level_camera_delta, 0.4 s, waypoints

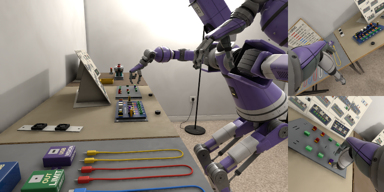R -61 261 1333, 0 100 0, -99 0 -11, 15, tips 15 26 124, 15 68 125, 6 43 74, -10 40 66. L 223 58 601, 0 100 0, 99 0 10, 96, tips 15 12 123, 21 -106 124, 4 -106 125, -13 -107 122. Base. Camera 317, 0 26 96, 100 -1 0

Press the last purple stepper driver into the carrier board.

R500511500t500500500i500499499m500500500r500501500 L500500500t500500500m500500500 B500500500
